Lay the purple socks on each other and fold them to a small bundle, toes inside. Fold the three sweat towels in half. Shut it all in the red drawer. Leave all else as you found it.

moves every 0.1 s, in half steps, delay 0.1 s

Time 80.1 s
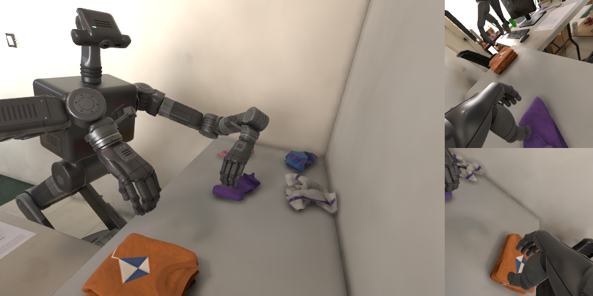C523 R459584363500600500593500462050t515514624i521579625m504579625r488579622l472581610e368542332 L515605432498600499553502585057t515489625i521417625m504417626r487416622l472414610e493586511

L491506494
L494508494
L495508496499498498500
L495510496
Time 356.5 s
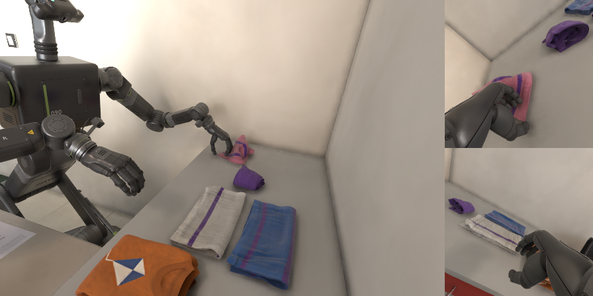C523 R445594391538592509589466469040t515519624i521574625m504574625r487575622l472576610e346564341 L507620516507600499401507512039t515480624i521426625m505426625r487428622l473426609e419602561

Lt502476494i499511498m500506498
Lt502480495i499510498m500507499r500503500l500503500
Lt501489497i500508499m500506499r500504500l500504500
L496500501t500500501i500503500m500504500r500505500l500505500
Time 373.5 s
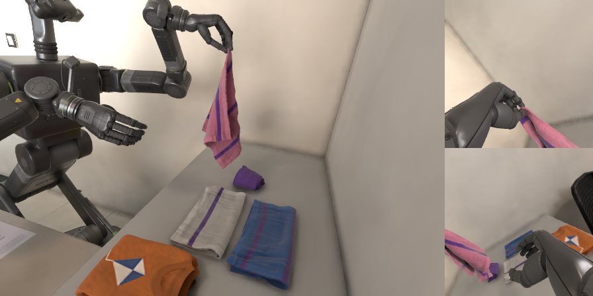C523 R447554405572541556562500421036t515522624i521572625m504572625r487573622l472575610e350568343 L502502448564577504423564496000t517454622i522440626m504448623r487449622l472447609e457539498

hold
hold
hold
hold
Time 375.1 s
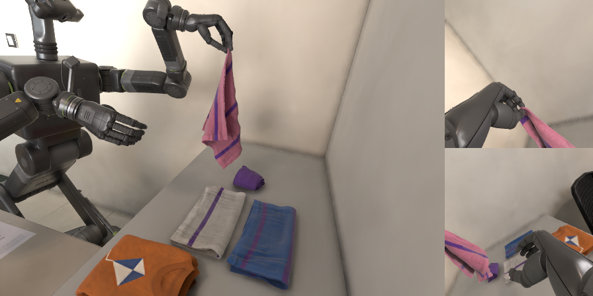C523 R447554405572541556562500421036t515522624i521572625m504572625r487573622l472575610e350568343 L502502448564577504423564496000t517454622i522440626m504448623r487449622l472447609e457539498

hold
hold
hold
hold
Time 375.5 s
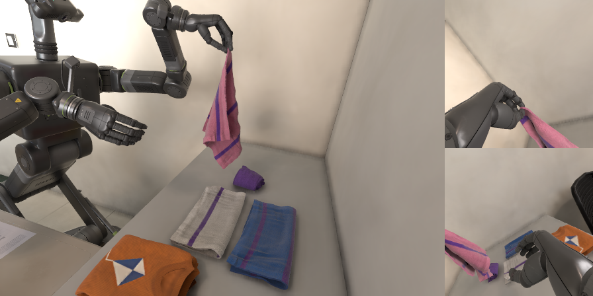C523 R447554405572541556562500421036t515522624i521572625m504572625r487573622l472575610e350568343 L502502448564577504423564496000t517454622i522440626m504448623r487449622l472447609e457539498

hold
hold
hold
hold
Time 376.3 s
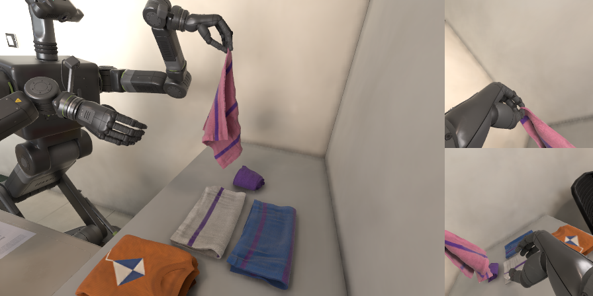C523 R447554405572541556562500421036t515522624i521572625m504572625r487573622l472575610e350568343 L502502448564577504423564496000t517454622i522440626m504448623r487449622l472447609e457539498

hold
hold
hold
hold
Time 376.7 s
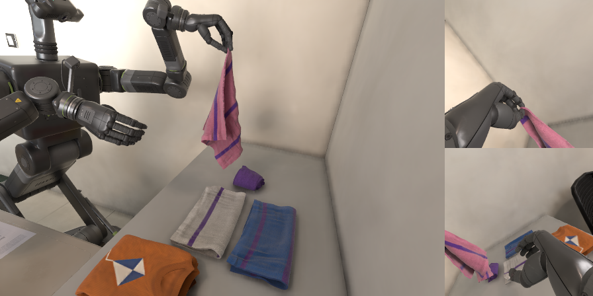C523 R447554405572541556562500421036t515522624i521572625m504572625r487573622l472575610e350568343 L502502448564577504423564496000t517454622i522440626m504448623r487449622l472447609e457539498

hold
hold
hold
hold
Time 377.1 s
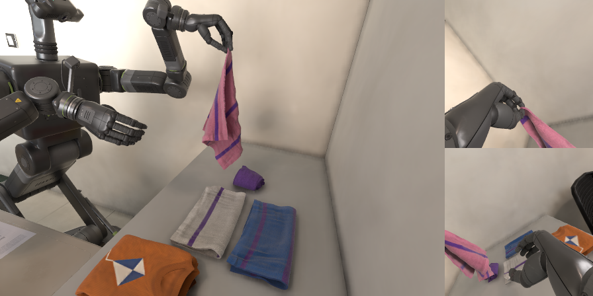C523 R447554405572541556562500421036t515522624i521572625m504572625r487573622l472575610e350568343 L502502448564577504423564496000t517454622i522440626m504448623r487449622l472447609e457539498

hold
hold
hold
hold
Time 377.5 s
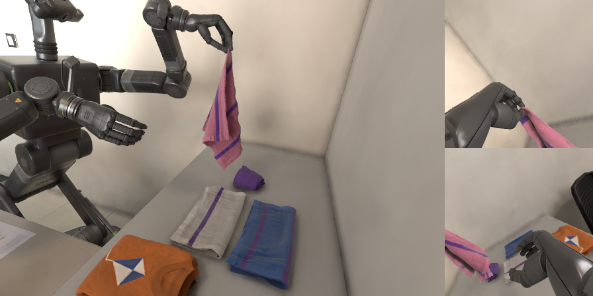C523 R447554405572541556562500421036t515522624i521572625m504572625r487573622l472575610e350568343 L502502448564577504423564496000t517454622i522440626m504448623r487449622l472447609e457539498

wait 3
L498498502500504500500
L498498500500506500500
L496498503500508500500
L494496503498510500500
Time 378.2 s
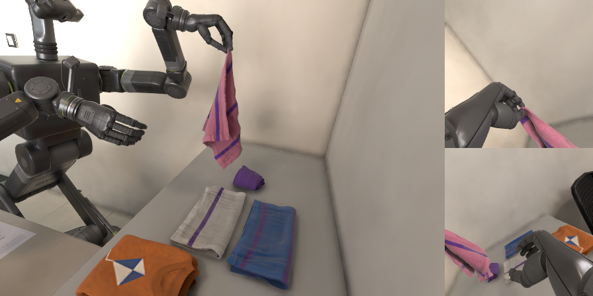C523 R447554405572541556562500421036t515522624i521572625m504572625r487573622l472575610e350568343 L502502447564577502423564498000t517454622i522440626m504448623r487449622l472447609e457539498

L496496503498510500500
L496498501500510500500
L496498501500510500500
L496498503500512500500
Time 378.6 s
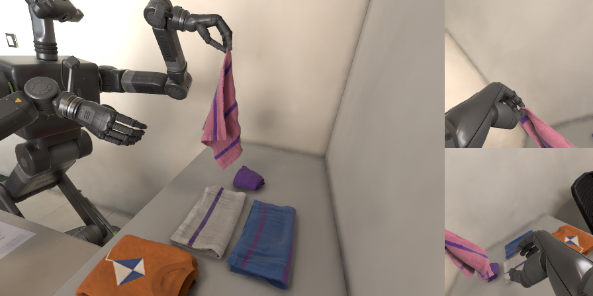C523 R447554405572541556562500421036t515522624i521572625m504572625r487573622l472575610e350568343 L501502447564577497423564503000t517454622i522440626m504448623r487449622l472447609e458540500

L496498503500512500500
L494496503500514500500
L494496501500514500500
L494498501500514500500
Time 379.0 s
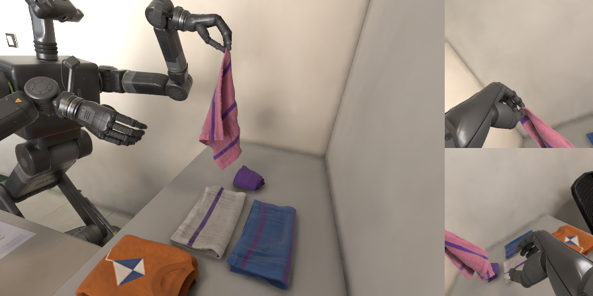C523 R447554405572541556562500421036t515522624i521572625m504572625r487573622l472575610e350568343 L500502447563577491424564511000t517454622i522439626m504449623r487449622l472447609e458542502

L496498501500514500500
L496496501500516500500
L494496501500516500500
L494498501498516500500
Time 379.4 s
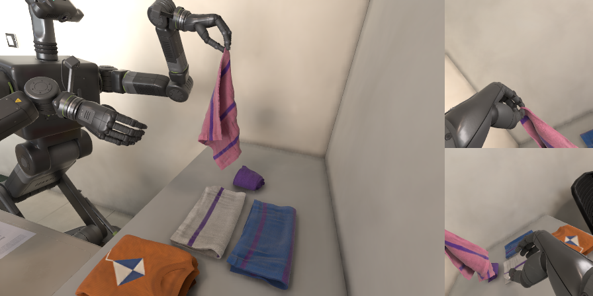C523 R447554405572541556562500421036t515522624i521572625m504572625r487573622l472575610e350568343 L500502446562577485425563519000t517454622i522439626m504449623r487449622l472447609e458544503

L494498501500516500500
L496498501500516498500
L494496501500518498500
L494496501498518500500
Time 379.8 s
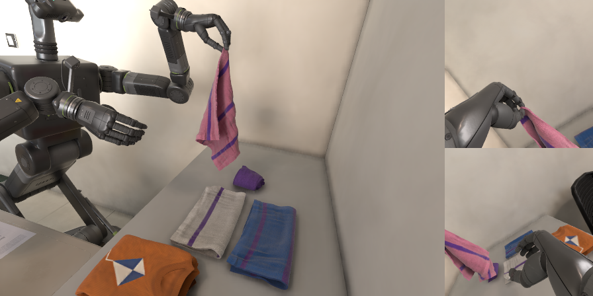C523 R447554405572541556562500421036t515522624i521572625m504572625r487573622l472575610e350568343 L499502445560577477428564527000t517454622i522439626m504449623r487449622l472447609e459546505

L494496501500518500500
L496498501500518500500
L496498501500518500500
L494498501500518500500
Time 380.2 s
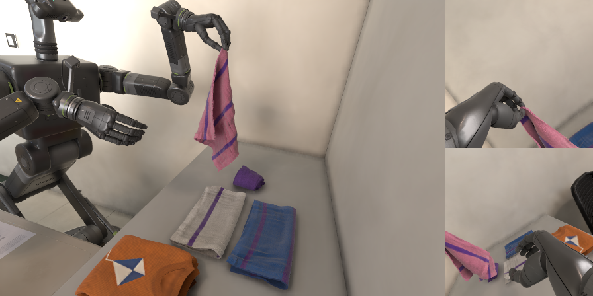C523 R447554405572541556562500421036t515522624i521572625m504572625r487573622l472575610e350568343 L498502445556577470432564536000t517454622i522439626m504449623r487449622l472447609e459548507

L494498499500518500500
L494498499500518500500
hold
hold
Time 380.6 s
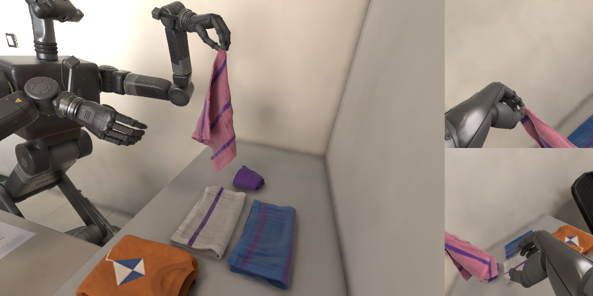C523 R447554405572541556562500421036t515522624i521572625m504572625r487573622l472575610e350568343 L497502444553577464436563543000t517454622i522439626m504449623r487449622l472447609e459549508

L498496502
hold
hold
hold
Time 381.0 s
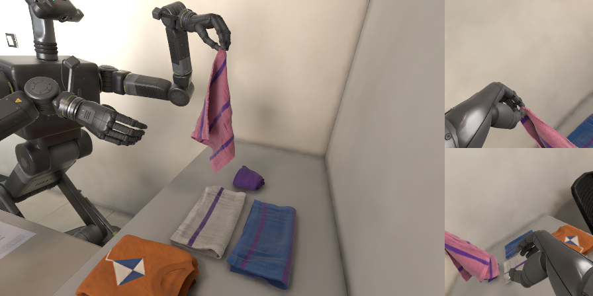C523 R447554405572541556562500421036t515522624i521572625m504572625r487573622l472575610e350568343 L497502444553577464436564543000t517454622i522439626m504449623r487449622l472447609e459549508

hold
hold
hold
L496498501500508500500
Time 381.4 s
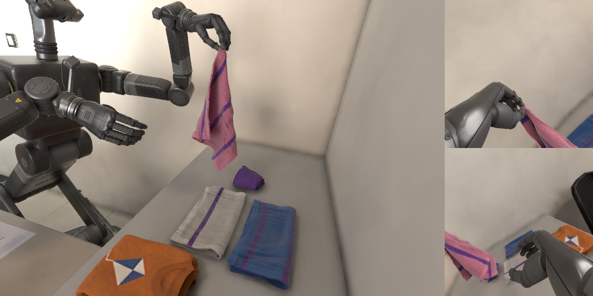C523 R447554405572541556562500421036t515522624i521572625m504572625r487573622l472575610e350568343 L497502444553577464436564543000t517454622i522439626m504449623r487449622l472447609e459549508

L496498501500516500500
L496498501500520500500
L496496501500520500500
L494496499498518500500
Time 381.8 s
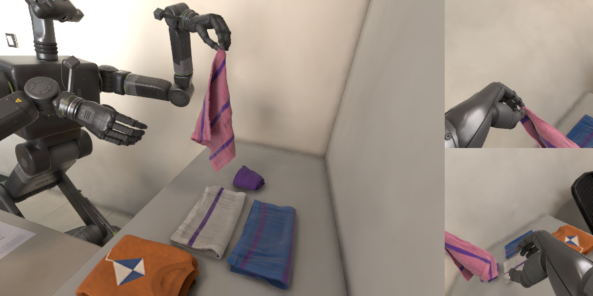C523 R447554405572541556562500421036t515522624i521572625m504572625r487573622l472575610e350568343 L497502444548577458441563551000t517454622i522439626m504449623r487449622l472447609e459550509

L494498499498518500500
L494498499500518498500e502504512
L496496501500518498500
L496496501500518500500
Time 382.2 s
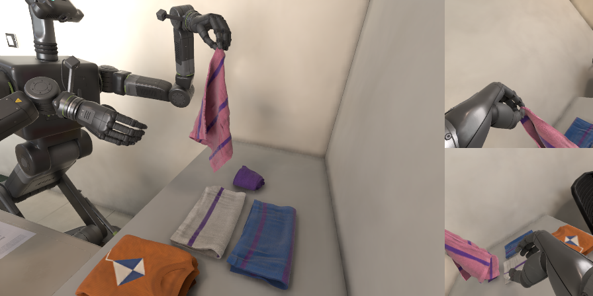C523 R447554405572541556562500421036t515522624i521572625m504572625r487573622l472575610e351568343 L496502443543577453448564557000t517454622i522439626m504449623r487449622l472447609e459551511

L494496501498518500500
L494498501500516500500
L496498501500516500500
L496496499500516500500
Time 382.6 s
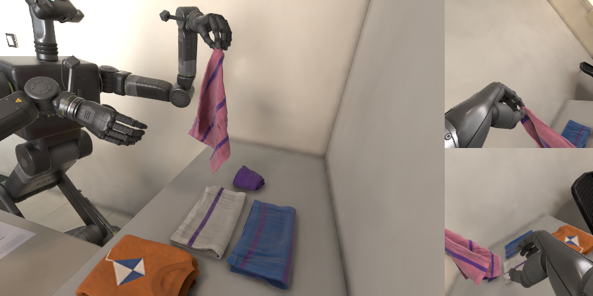C523 R447554405572541556562500421036t515522624i521572625m504572625r487573622l472575610e351568343 L495502443537577448455564563000t517454622i522439626m504449623r487449622l472447609e459551512

L496496499500516500500
L496498499500514500500
L496496501500514500500
L496498501500514500500
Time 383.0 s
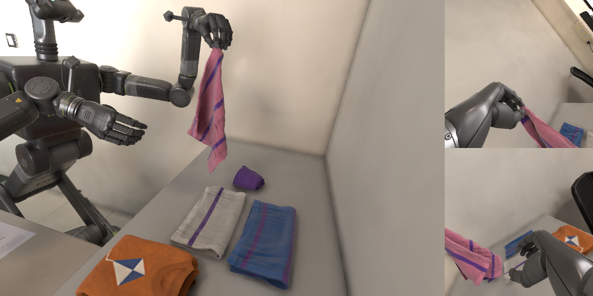C523 R447554405572541556562500421036t515522624i521572625m504572625r487573622l472575610e351568343 L495501442531577444462564567000t517454622i522439626m504449623r487449622l472447609e459551511

L496496499500514498500
L496498499500512500500
L496498499500512500500
L496498501500512500500
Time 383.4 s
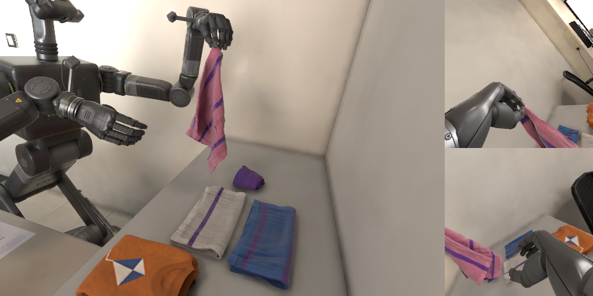C523 R447554405572541556562500421036t515522624i521572625m504572625r487573622l472575610e351568343 L494501442526577442468564570000t517454622i522439626m504449623r487449622l472447609e459551511

L496498501500510500500
L496496501500510500500
L496496499500510500500
L496498499500510500500
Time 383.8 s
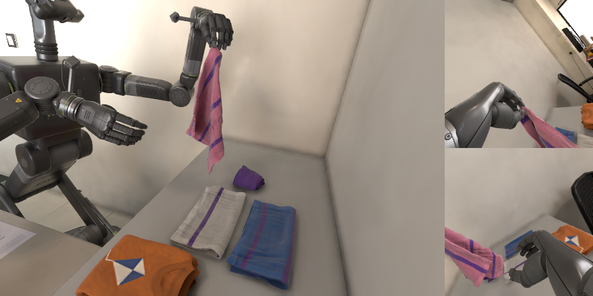C523 R447554405572541556562500421036t515522624i521572625m504572625r487573622l472575610e351568343 L494501441522577440473564572000t517454622i522439626m504449623r487449622l472447609e459550510

L496498501500508500500
hold
hold
hold
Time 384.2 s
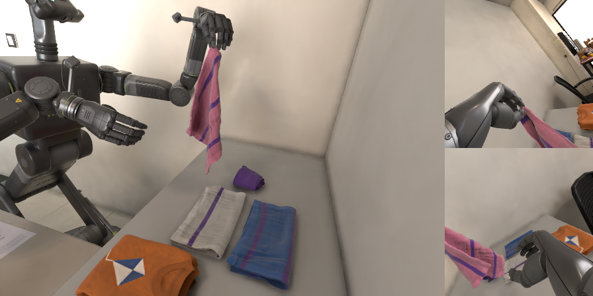C523 R447554405572541556562500421036t515522624i521572625m504572625r487573622l472575610e351568343 L493501441519577439476564573000t517454622i522439626m504449623r487449622l472447609e459550510

hold
hold
L496496501
hold
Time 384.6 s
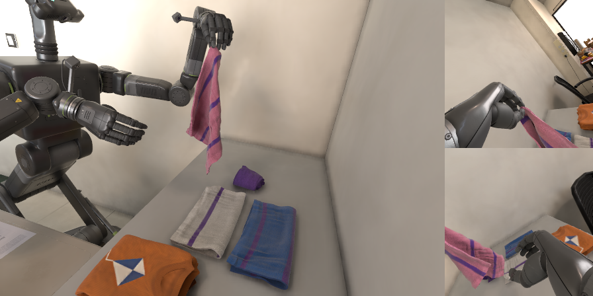C523 R447554405572541556562500421036t515522624i521572625m504572625r487573622l472575610e351568343 L493501441519577439476564573000t517454622i522439626m504449623r487449622l472447609e459550510

hold
L498498500
hold
hold
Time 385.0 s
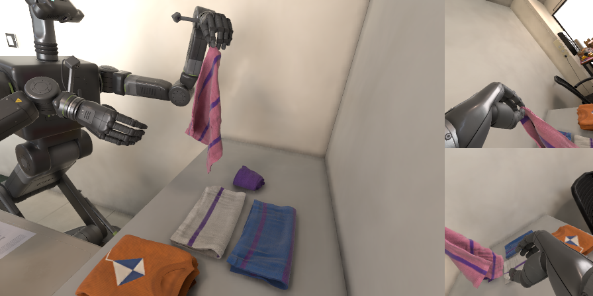C523 R447554405572541556562500421036t515522624i521572625m504572625r487573622l472575610e351568343 L493501441520577439476564573000t517454622i522439626m504449623r487449622l472447609e459550510

hold
hold
hold
hold
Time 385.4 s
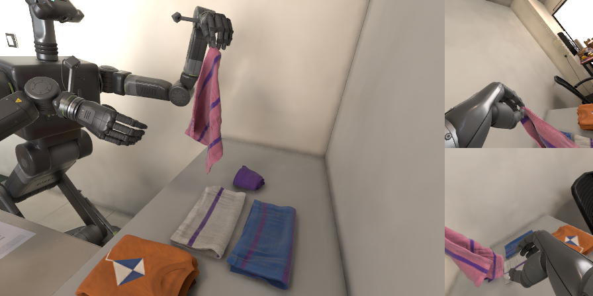C523 R447554405572541556562500421036t515522624i521572625m504572625r487573622l472575610e351568343 L493501441519577439476564573000t517454622i522439626m504449623r487449622l472447609e459550510

hold
hold
hold
hold
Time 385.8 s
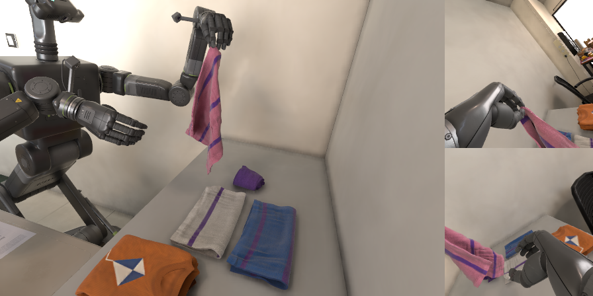C523 R447554405572541556562500421036t515522624i521572625m504572625r487573622l472575610e351568343 L493501441519577439476564573000t517454622i522439626m504449623r487449622l472447609e459550510

hold
hold
hold
hold
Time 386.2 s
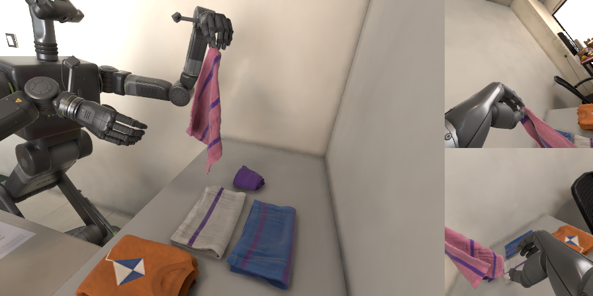C523 R447554405572541556562500421036t515522624i521572625m504572625r487573622l472575610e351568343 L493501441519577439476564573000t517454622i522439626m504449623r487449622l472447609e459550510

hold
R510498500502496500500
R522500498502492500500t500501500r500499500
R532502497504488497500i500499500
R534502498504484497500
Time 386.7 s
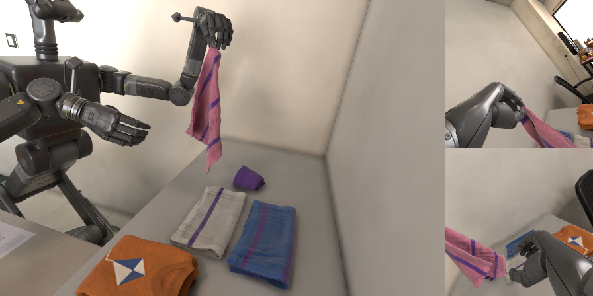C523 R451554405569540560566501424035t515522624i521572625m504572625r487572622l472575610e351569344 L493501441520577439476564573000t517454622i522439626m504449623r487449622l472447609e459550510

R536502498504482497500
R536502500504482497500l501499500e506496501
R539504502504482497500m500499500e508494499
R541506501504480497500
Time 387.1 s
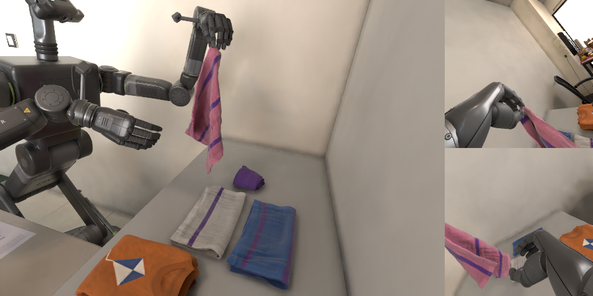C523 R458555405561537570575502434035t515522624i521571625m504572625r487572622l473574610e352568344 L493501441520577439476564573000t517454622i522439626m504449623r487449622l472447609e459550510

R541506503506478497500
R541504503505476495500t500501500
R538504506505476495500
R538504508505476495500
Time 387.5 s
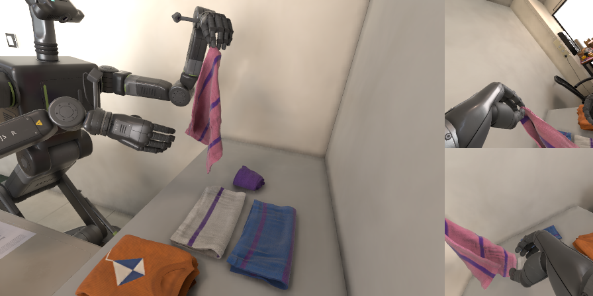C523 R466557406550533580585502447034t515523624i521571625m504571625r487572622l473574610e356567345 L493501441519577439476564573000t517454622i522439626m504449623r487449622l472447609e459550510

R536506510506476497500
R533506513506474497500r500499500l500499499
R529506513506474497500i500499500m500499500
R527504516505476495500
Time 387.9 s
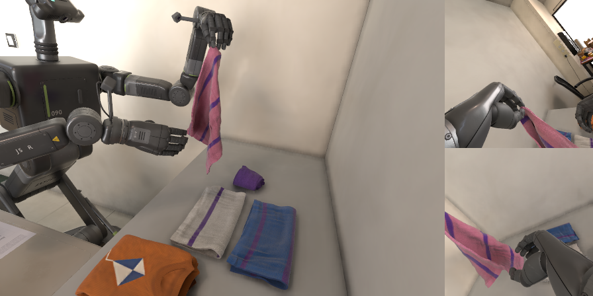C523 R473558408535529589593502462033t515523624i521571625m504571625r487571622l473573609e362565347 L493501441520577439476564573000t517454622i522439626m504449623r487449622l472447609e459550510

R523504518505476495500
R519504519506476497500
R514506522506478497500
R510504523504484497500
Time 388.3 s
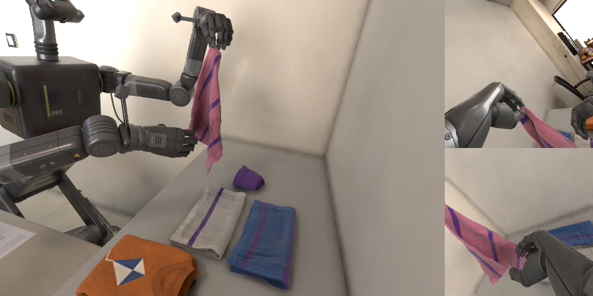C523 R477559412521524595598501478033t515523624i521570625m504570625r487571622l473573609e370571353 L493501441519577439476564573000t517454622i522439626m504449623r487449622l472447609e459550510

R506504523504488497500
R504502524502490500500
R502504524502492500500
R500502522502492500500
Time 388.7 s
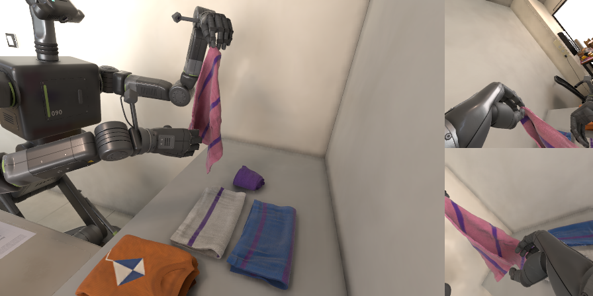C523 R478560417514522596599500485033t515523624i521570625m504570625r487571622l473573609e374574357 L493501441520577439476564573000t517454622i522439626m504449623r487449622l472447609e459550510

R499504520502494500500
R497502521502494500500
R497500519502494500500
R496500515
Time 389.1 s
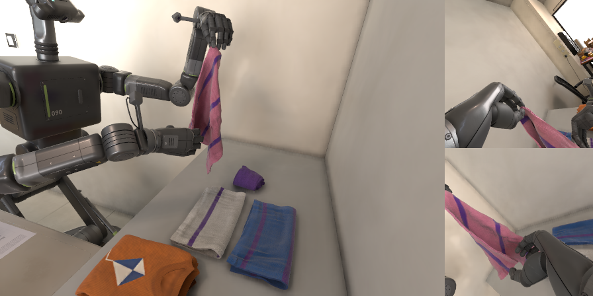C523 R478561421510521597599500490033t515523624i521570625m504570625r487571622l473573609e376575359 L493501441519577439476564573000t517454622i522439626m504449623r487449622l472447609e459550510

R495500509e504498501
R495498505500498500500e502496500
R496496501e502496500
hold
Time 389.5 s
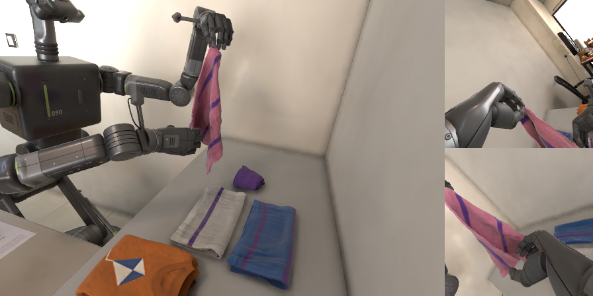C523 R478561422508521598600501491032t515523624i521570625m504570625r487571622l473573609e376575359 L493501441519577439476564573000t517454622i522439626m504449623r487449622l472447609e459550510

hold
hold
hold
R498498498
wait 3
R499498504
R499498508r500499500l500499500
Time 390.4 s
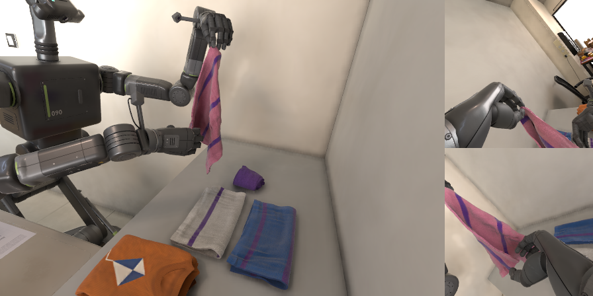C523 R478562422508521598600501491032t515523624i521570625m504570625r487571622l473573609e376575359 L493501441519577439476564573000t517454622i522439626m504449623r487449622l472447609e459550510

R500500514t500501500i500499500m500499500
R501500516i500501500m501500500
R503502518500500498500t500506499i500498500m500499500
R503502518t500501500i500499500m500499500r500499500
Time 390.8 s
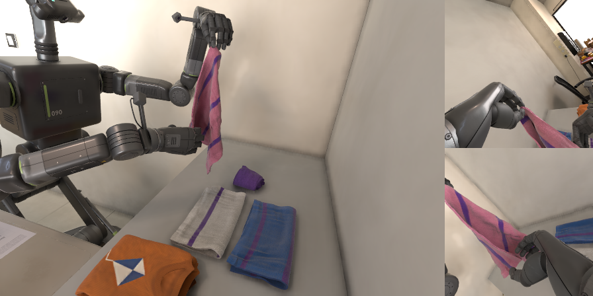C523 R479562425508521597600500491031t515525624i521570625m504570625r487570622l473572609e377575360 L493501441519577439476564573000t517454622i522439626m504449623r487449622l472447609e459550510

R503502520t500505499i500497500r500495500l500495500
R501500520t500498500i500499500m500499500r500499500l500499500
R501500518t500499500
R503500516r500501500l500501500
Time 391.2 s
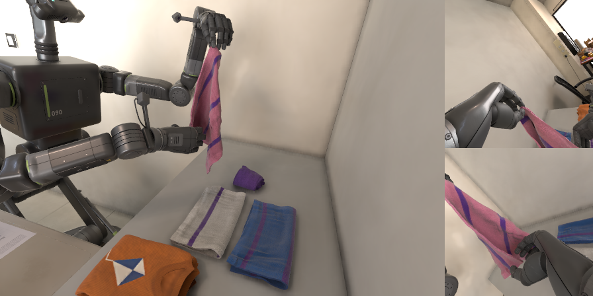C523 R480563429508521597600500491028t515526624i521568625m504569625r487568622l473570609e379576362 L493501441519577439476564573000t517454622i522439626m504449623r487449622l472447609e459550510

R502500514r500501500l500501500
R502500510
R499500506
hold
